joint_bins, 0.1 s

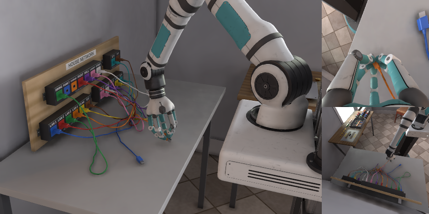R joints 32 46 103 -2 49 -2, 431 -235 45, -29 15 -94, 84 -44 -33, 12, tips 0 -13 141, 10 -2 146, 11 9 143, -12 9 143, -12 -2 145. Torso joints 731. Base. Camera 72 907 707, 29 -86 -41, -94 -33 3

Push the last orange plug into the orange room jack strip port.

128 128 128 128 128 128 0 128 128 128 128 128 128 127 128 128 129 129 128 128 128 128 128 128 128 128
